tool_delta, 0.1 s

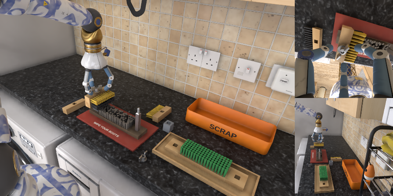R -176 396 718, 0 100 0, 62 0 -79, 57, tips 0 -37 147, 32 18 146, -31 18 147. Base. Camera 526, 3 51 86, 100 -6 0

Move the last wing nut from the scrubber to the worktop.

R503494501500500500499t500500500i501500500m500500500 B500500500
